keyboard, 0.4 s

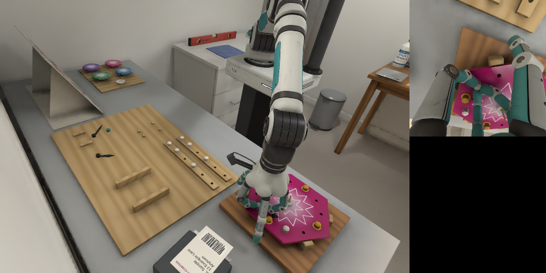R 187 528 409, 0 100 0, 99 0 10, 9, tips 0 -13 132, 89 -29 145, 7 10 132, -8 10 132, -89 -29 145. Base. Camera 1378, 5 60 80, 100 -8 0

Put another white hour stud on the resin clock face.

> a1 r9 s2 x9
